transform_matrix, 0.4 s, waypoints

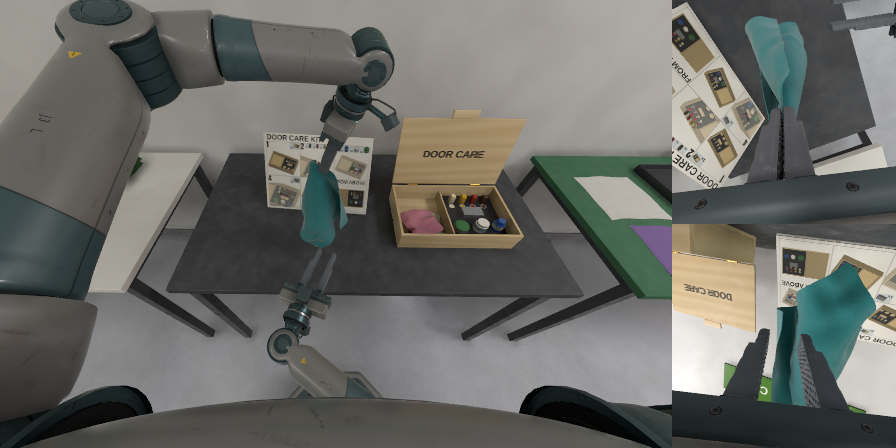R 488 30 156, 94 -35 0, 35 94 0, 33. L 614 29 381, 12 32 -94, -94 35 0, 3. Base. Head 0 52. Camera 130 1 769, 61 0 -79, 0 -100 0
right matrix: 0.003 0.354 0.935 0.488 -0.003 0.935 -0.354 0.030 -1.000 -0.002 0.004 0.156; gripper: 0.033
left matrix: -0.333 -0.936 0.118 0.614 -0.879 0.353 0.320 0.029 -0.341 0.002 -0.940 0.381; gripper: 0.003
base: 0.000 0.000 0.000
head: 0.000 0.906

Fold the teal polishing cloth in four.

right matrix: 0.003 0.354 0.935 0.488 -0.003 0.935 -0.354 0.030 -1.000 -0.002 0.004 0.157
left matrix: -0.332 -0.936 0.118 0.614 -0.880 0.352 0.320 0.029 -0.341 0.002 -0.940 0.381; gripper: 0.004
